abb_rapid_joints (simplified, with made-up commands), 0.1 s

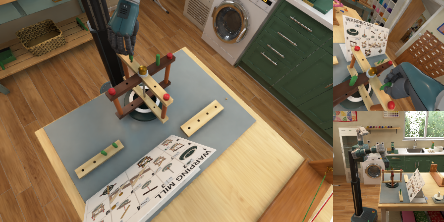R joints 108 4 -111 118 79 -101 157, 413 44 299, 7 -2 -100, 71 -70 7, 5, tips 12 37 125, 22 56 125, 4 59 127, -13 69 122, -28 71 110. Torso joints 899. Base. Camera 833 -50 726, -35 24 -91, 40 91 9
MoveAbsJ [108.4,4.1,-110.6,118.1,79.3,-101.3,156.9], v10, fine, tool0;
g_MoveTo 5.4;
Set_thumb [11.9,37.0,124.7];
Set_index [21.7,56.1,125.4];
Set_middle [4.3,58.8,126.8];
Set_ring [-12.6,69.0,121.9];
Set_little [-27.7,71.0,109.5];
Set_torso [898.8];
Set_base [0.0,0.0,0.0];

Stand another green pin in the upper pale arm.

MoveAbsJ [108.4,3.6,-110.9,118.0,79.3,-101.7,157.0], v20, fine, tool0;
g_MoveTo 0.0;
Set_thumb [10.4,48.2,121.2];
Set_index [22.0,55.9,124.9];
Set_middle [4.7,49.4,122.7];
Set_ring [-12.7,69.2,121.9];
Set_little [-27.7,70.9,109.5];
Set_base [-0.1,0.0,0.0];
